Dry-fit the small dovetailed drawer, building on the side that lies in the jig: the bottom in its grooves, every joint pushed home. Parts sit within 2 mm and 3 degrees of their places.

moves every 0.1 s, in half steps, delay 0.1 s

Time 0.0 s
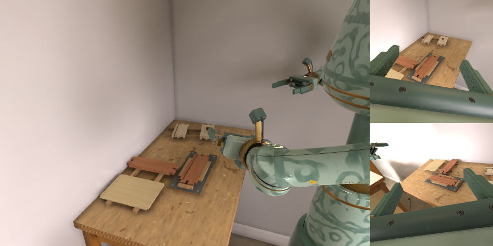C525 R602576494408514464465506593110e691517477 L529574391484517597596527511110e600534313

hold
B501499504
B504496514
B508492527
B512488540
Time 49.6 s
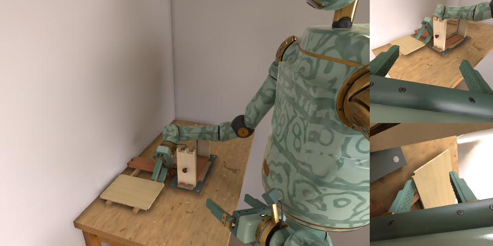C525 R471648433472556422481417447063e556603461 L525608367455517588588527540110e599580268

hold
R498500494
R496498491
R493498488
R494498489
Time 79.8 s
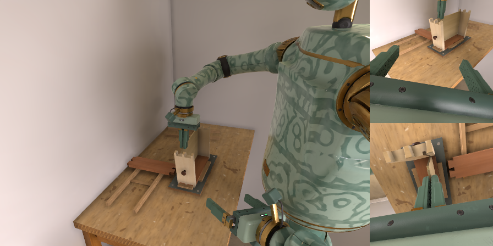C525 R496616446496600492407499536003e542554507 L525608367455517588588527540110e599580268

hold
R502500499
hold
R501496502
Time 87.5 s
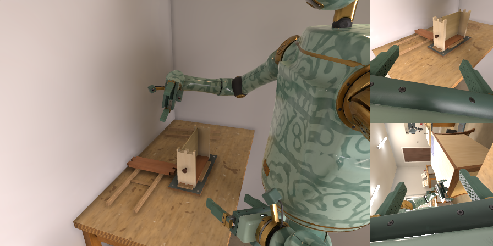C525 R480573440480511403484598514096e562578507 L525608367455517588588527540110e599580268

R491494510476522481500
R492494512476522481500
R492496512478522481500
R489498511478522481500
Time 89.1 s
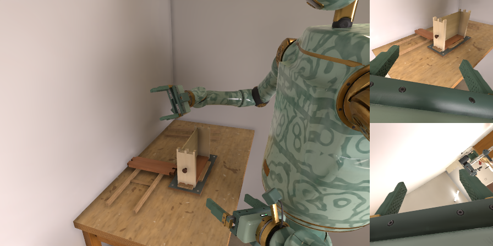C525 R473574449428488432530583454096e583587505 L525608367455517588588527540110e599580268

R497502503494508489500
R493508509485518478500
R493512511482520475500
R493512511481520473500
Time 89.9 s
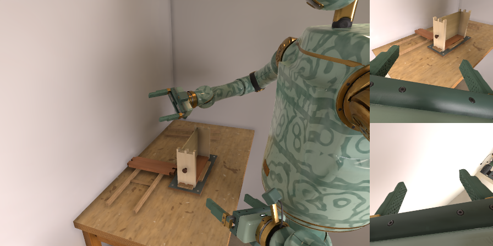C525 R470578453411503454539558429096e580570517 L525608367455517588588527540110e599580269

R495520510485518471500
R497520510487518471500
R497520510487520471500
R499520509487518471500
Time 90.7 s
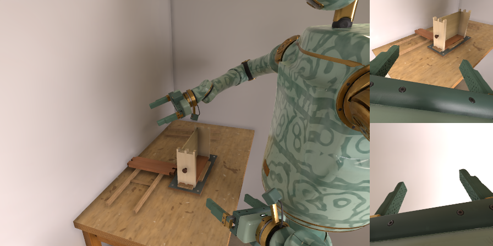C525 R469587457409533476534526410096e572561520 L525608367455517588588527540110e599580269

R500522506488518468500
R502524506488518468500
R502524506490518467500
R502524506493516469500
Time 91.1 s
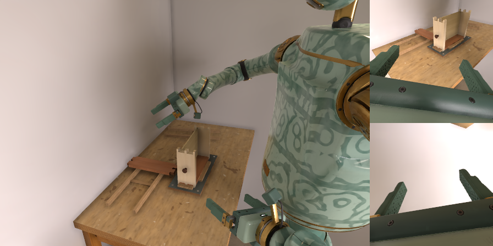C525 R469593459418555485524509403096e566560518 L525608367455517588588527540110e599580268

R502524506493516469500e469492492
R503526503490516467500
R503526503492516467500
R505526502492516467500
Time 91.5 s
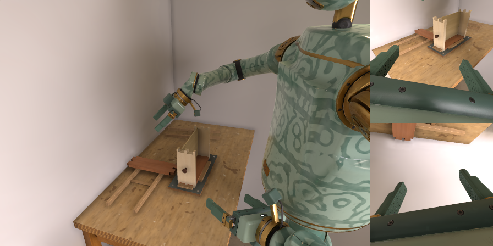C525 R470599459432572490512498401096e559560516 L525608367455517588588527540110e599580268

R506524504492516467500
R508524504494514466500
R507526502494514466500
R507526502494514466500
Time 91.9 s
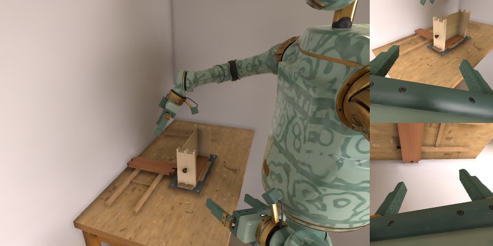C525 R471604460448585492501491400096e554559513 L525608367455517588588527540110e599580268

R507526502494514466500
R507526502496512465500
R508526499496512465500
R508528499494512466500
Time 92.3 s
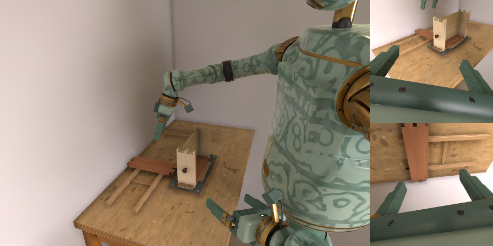C525 R473611460475596492486488402096e545559508 L525608367455517588588527540110e599580268

R509528501494512466500
R511526500495510463500
R510528498495510463500
R509532496496510465500
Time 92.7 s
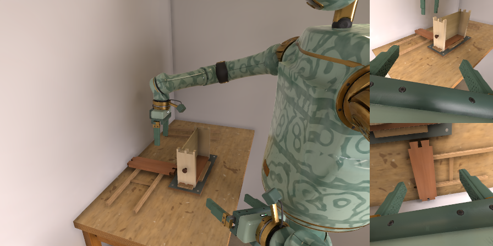C525 R475617460501599488474488404096e538559501 L525608367455517587588527540110e599580268

R511540496498508467500
R512550498501506468500
R512554498502506471500
R511552496504504477500
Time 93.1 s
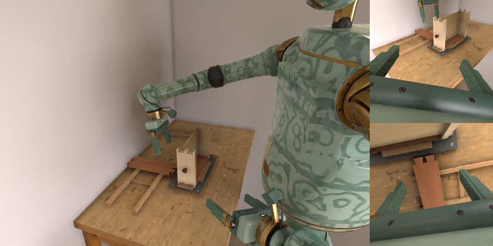C525 R477628459524596486467495406096e531562492 L525608367455517587588527540110e599580268

R509544496505502485500
R506532498504500492500
R502516499
hold
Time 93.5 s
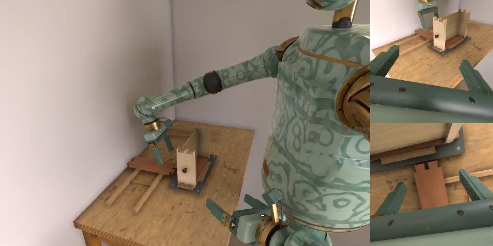C525 R479635459532594488466500406096e528565486 L525608367455517588588527540110e599580268

R500500500500500500500
hold
hold
R503508503
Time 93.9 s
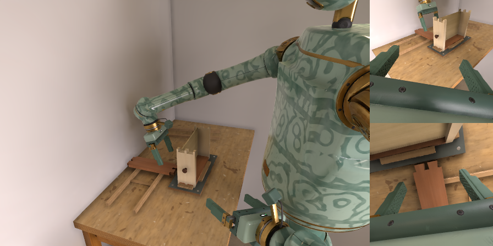C525 R479635459532594488466500406096e528565485 L525608367455517588588527540110e599580268

R504522505
R507536506
R507544506
R506544504501502502500
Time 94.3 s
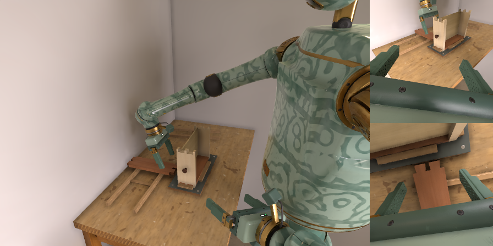C525 R480641460532594488466500406096e529567484 L525608367455517588588527540110e599580268

R505542502
R501534504
R501530502
R500520500
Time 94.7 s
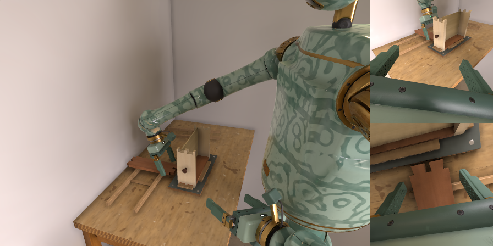C525 R480651461532594488465500406096e529572479 L525608367455517588588527540110e599580268

R500512500
R500506500
hold
hold
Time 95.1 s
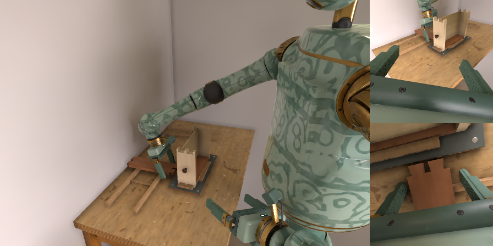C525 R480652461532594488465500406096e529573478 L525608367455517588588527540110e599580268

R502500499500500500460
R502500499500500500460
R500500500500500500460
R500498500500500500490
R500498500500500500490
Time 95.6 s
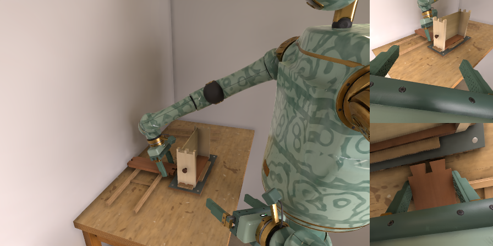C525 R480652461532594488465500406069e529573478 L525608367455517588588527540110e599580268

R500490500500500500490
R502480499
R506468500
R510456498
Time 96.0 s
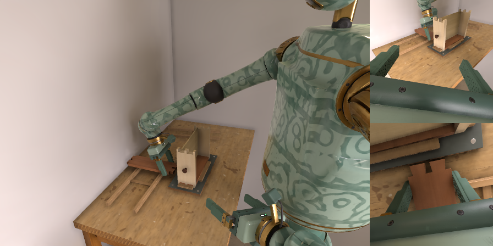C525 R481650460532594488465500406069e530571482 L525608367455517588588527540110e599580268

R509450496
R507452497
R507464497
R504476499
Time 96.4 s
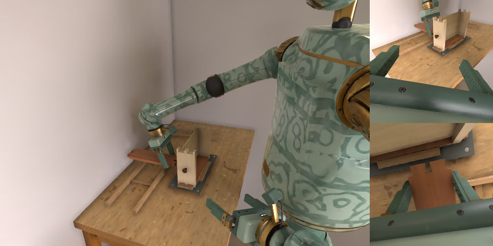C525 R482641460531594488465500406069e531568487 L525608367455517588588527540110e599580268

R502486499
hold
hold
hold
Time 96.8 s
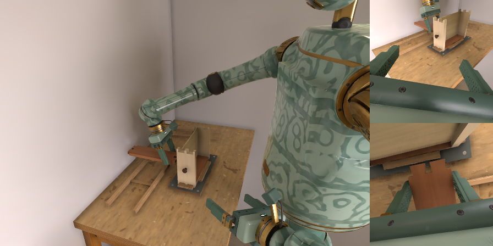C525 R483637460532594488465500406069e531567489 L525608367455517588588527540110e599580268

R499496503501498504500
R498492505502494510500
R498486507502490516500
R500482511503488520500
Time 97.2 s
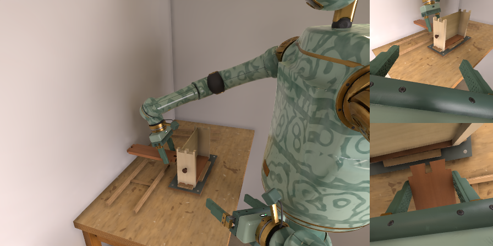C525 R482636461526596491469499405069e533566492 L525608367455517588588527540110e599580268

R497478514503486525500
R495476515504482528500
R495474515505480530500
R497472514503480531500
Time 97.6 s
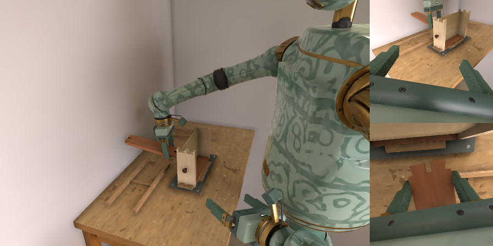C525 R481631464506600496483497402069e540564501 L525608367455517588588527540110e599580268

R499472513503480531500
R497472514503480531500
R496472512503480531500
R498472511501478532500
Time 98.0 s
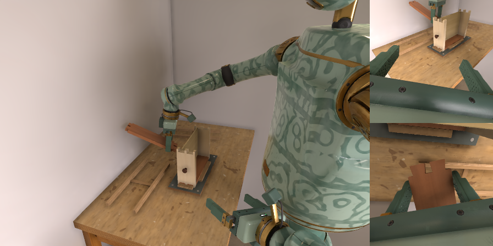C525 R481625467483598498499498400069e549563509 L525608367455517588588527540110e599580268

R498472511502478529500
R497470510502478529500
R499472509502478529500
R498470507503478531500
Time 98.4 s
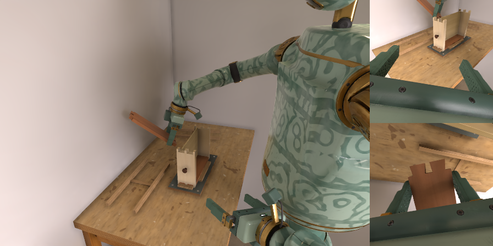C525 R480618469462592495517502401069e559561515 L525608367455517588588527540110e599580268

R500470506502478529500
R498470507502478529500
R498470507502478529500
R500470506502478529500
